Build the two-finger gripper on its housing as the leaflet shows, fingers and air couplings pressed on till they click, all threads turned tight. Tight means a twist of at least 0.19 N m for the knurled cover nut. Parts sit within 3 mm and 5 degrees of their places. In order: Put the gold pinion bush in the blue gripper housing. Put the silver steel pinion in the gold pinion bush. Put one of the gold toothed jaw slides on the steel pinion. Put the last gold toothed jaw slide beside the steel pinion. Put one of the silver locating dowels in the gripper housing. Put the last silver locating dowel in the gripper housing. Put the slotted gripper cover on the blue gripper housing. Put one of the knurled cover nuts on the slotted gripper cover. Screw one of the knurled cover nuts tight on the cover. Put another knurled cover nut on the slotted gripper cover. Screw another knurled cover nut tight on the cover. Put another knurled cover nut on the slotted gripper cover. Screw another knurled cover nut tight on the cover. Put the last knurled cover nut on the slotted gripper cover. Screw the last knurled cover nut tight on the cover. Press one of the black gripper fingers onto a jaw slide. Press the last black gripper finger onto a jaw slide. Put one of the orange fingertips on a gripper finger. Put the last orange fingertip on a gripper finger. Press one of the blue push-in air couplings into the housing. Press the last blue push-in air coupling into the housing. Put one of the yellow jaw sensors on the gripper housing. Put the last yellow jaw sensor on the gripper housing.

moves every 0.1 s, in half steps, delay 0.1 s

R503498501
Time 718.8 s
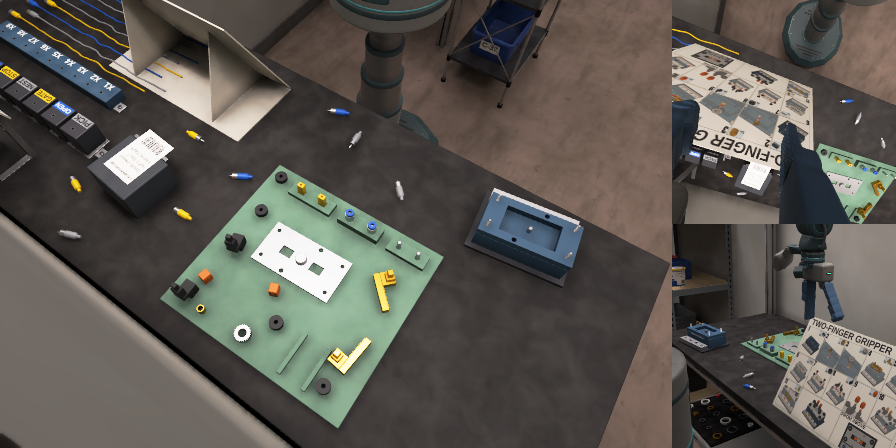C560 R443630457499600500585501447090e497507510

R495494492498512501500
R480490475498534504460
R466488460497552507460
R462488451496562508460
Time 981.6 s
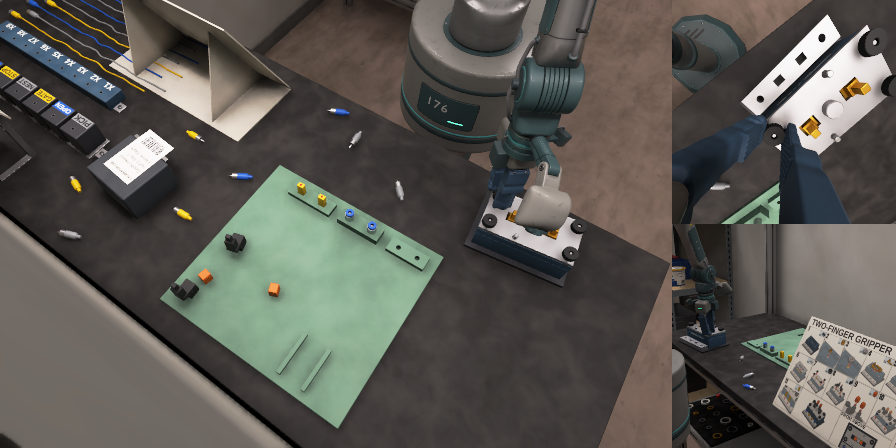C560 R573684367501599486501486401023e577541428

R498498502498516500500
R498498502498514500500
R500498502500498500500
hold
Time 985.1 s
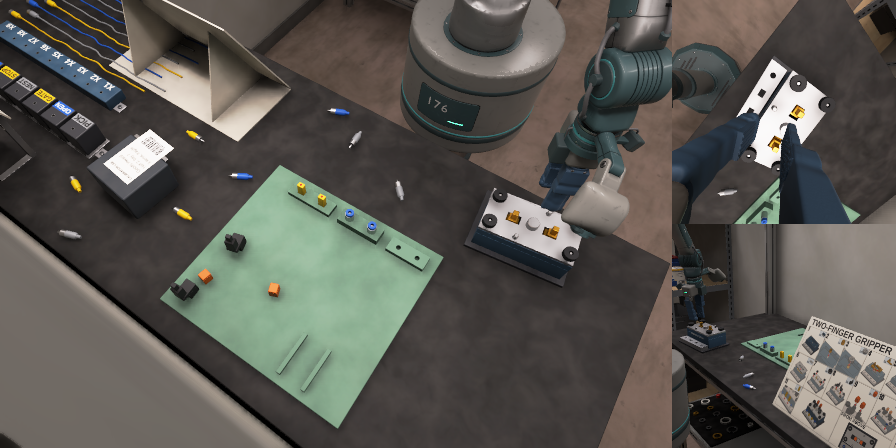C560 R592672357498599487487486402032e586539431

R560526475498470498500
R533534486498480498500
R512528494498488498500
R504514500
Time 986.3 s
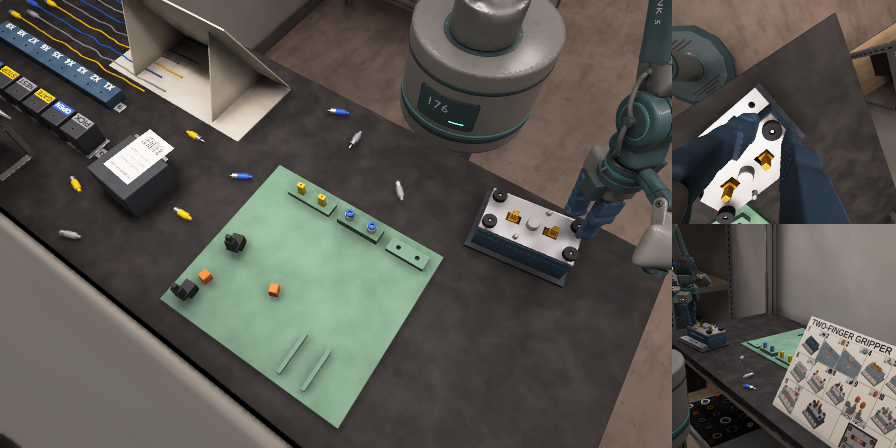C560 R605682350502599485511485402032e592546420

R500502508
R500498508
hold
hold
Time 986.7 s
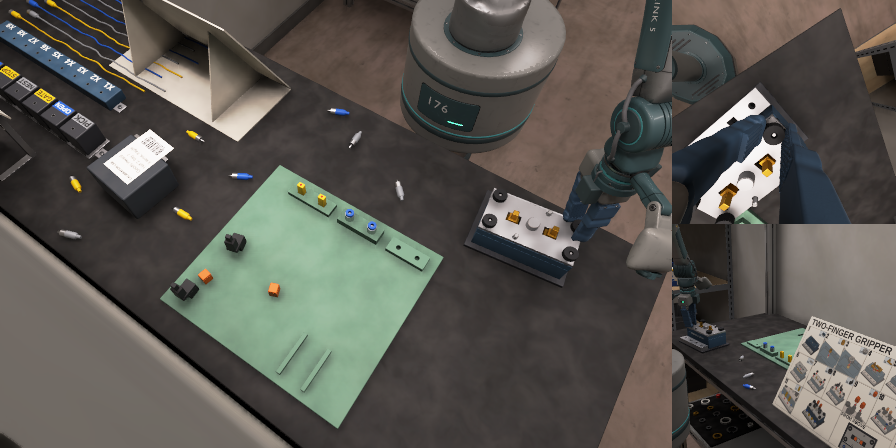C560 R605684350502599485511485402024e592547419

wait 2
R498496502500516500500
R496496504500534500500
R494496504500542500500
R494496502498542500500
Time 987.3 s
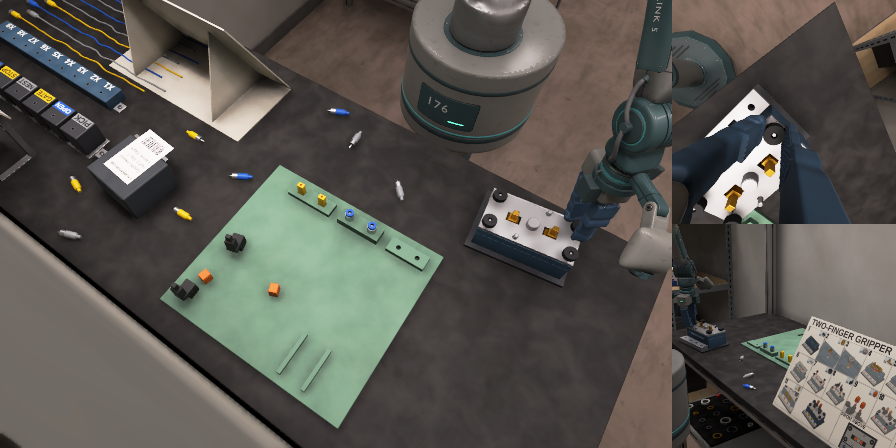C560 R605684350500599486501486401024e593547419

R492496503498542500500
R494496503498540500500
R497498503500526500500
R499498503500512500500
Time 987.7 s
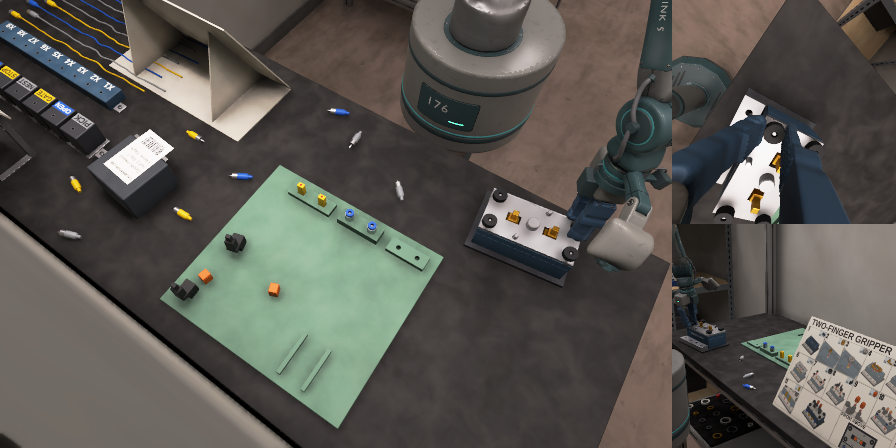C560 R604684351496599486473485405023e593547419

hold
hold
R499498503500502500510
R499498503500502500503
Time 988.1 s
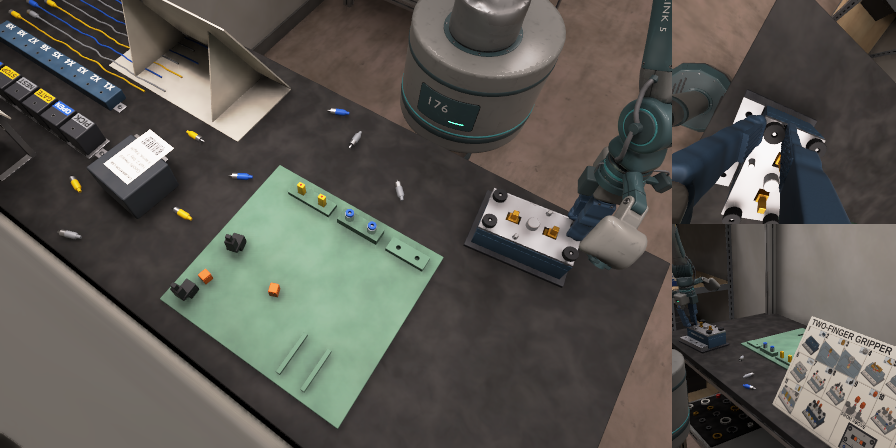C560 R604684351495599486469485406023e594547419

hold
R499496503
R498492501
R498472501
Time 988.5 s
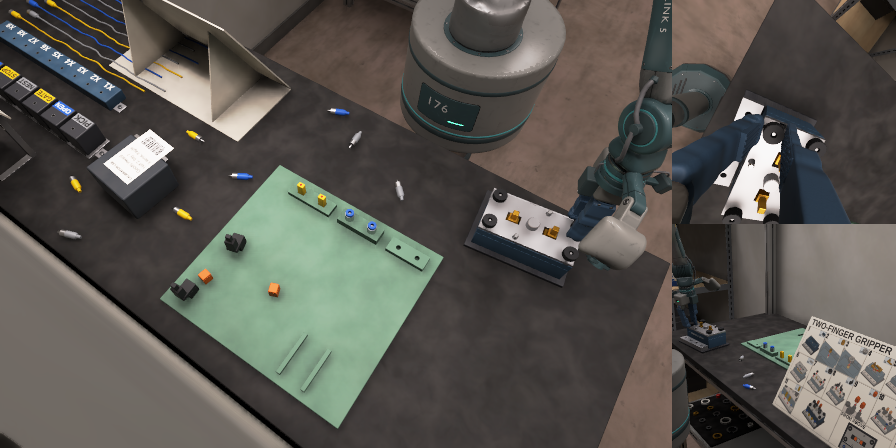C560 R604684350495599486468486406026e594547419

R494454502500498500500
R469442504500488500500
R435446505503476501504
R401462504503468503500
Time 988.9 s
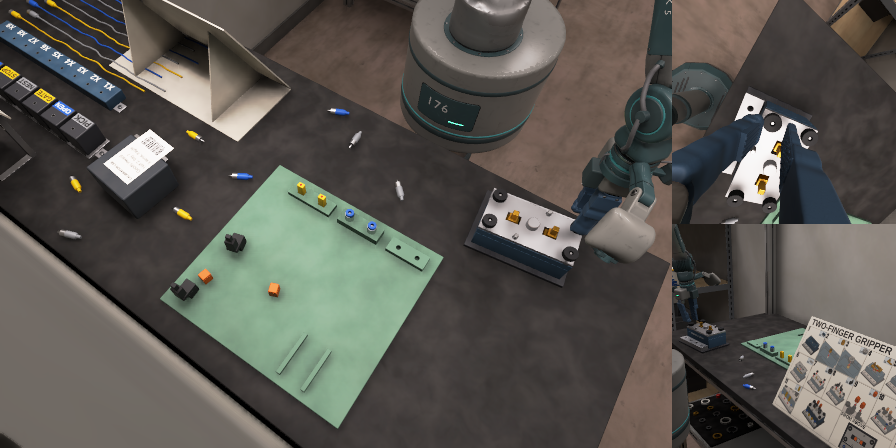C560 R601677350496599486471486405026e591544424

R382480503503464503500
R371494505505464505500
R369498506505462505500
R370500505504462504500
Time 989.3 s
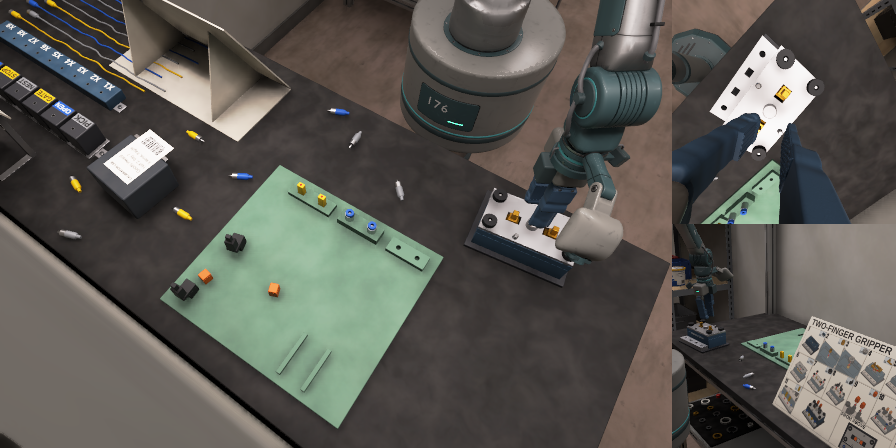C560 R579672351497599488495488401030e581541427

R370498506502464504500
R370498504504464504500
R371498506504462504500
R371500506503462505500
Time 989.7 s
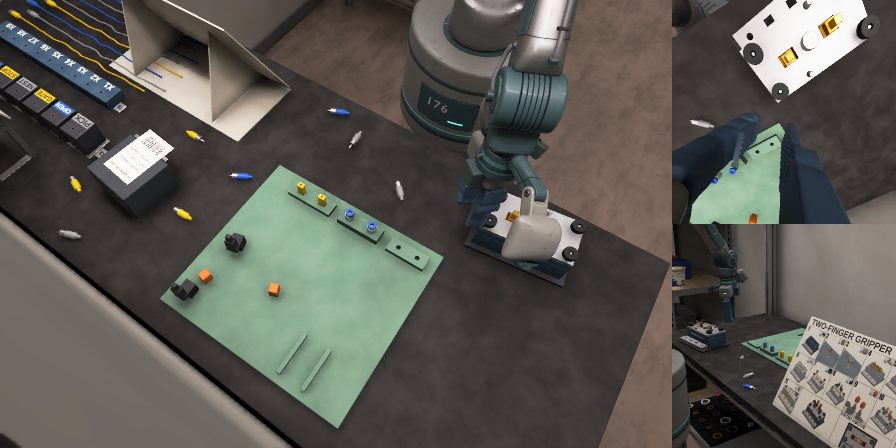C560 R552672352498600491521491403030e569543426

R371498504503462503500
R370498503503464503500
R370500505503464503500
R370500505503462504500
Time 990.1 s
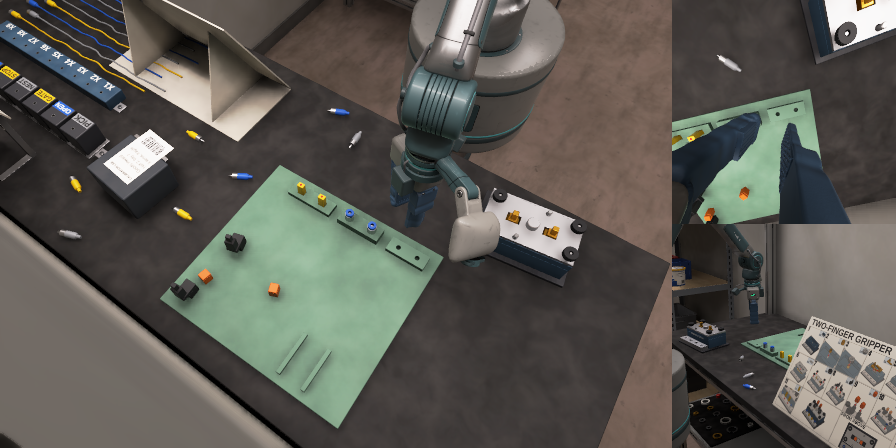C560 R526672353499600493547494412030e557546423

R371498504503462502500
R371498504503462502500
R372500504503464502500
R371500505503464503500
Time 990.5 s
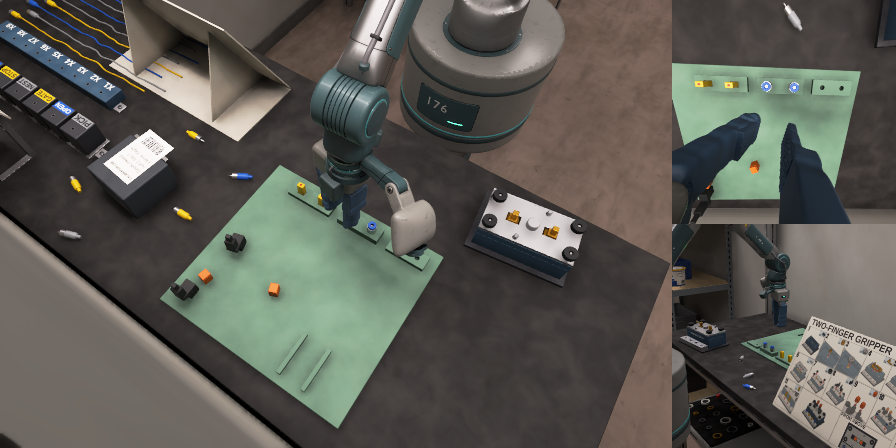C560 R500672354500600495568496427030e544553421

R373500503503462503500
R373500505503462503500
R376504503502464503500
R387514504503466501500
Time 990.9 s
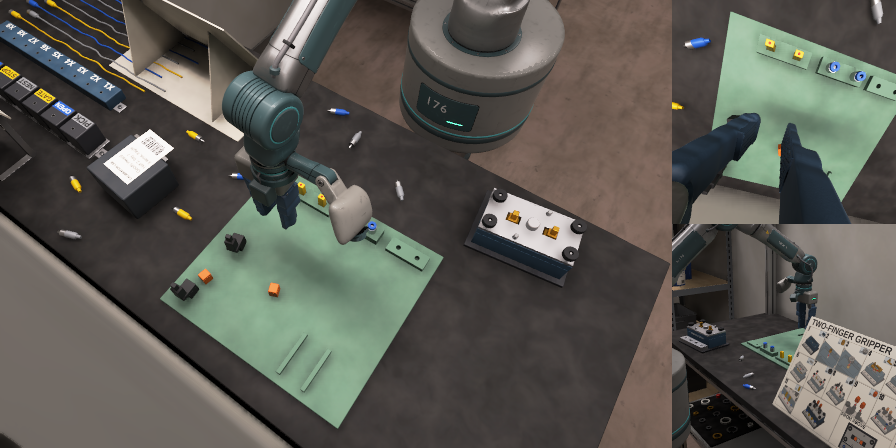C560 R473673354500600498585498448030e530563418

R406526503503470501500
R442538503501480502500
R475540501501488502500
R498526501
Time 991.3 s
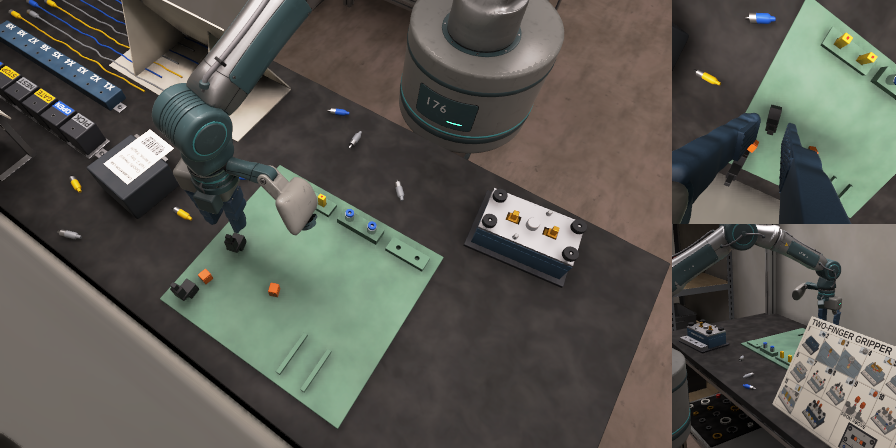C560 R453678355501600500594499467030e517577416

hold
hold
R503496501
hold
